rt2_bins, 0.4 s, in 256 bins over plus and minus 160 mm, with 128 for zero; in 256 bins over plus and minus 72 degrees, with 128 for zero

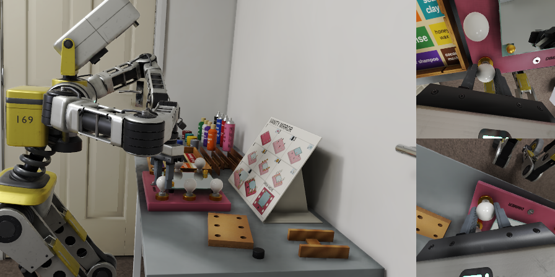R 326 -166 77, 0 0 -100, -56 83 0, 37. L 323 98 78, 0 0 -100, -38 -92 0, 37. Base. Camera 205 -1303 430, 21 96 -18, 98 -19 8

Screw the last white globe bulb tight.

0 128 128 128 128 128 43 176 128 128 128 128 128 61 175 128 128 128
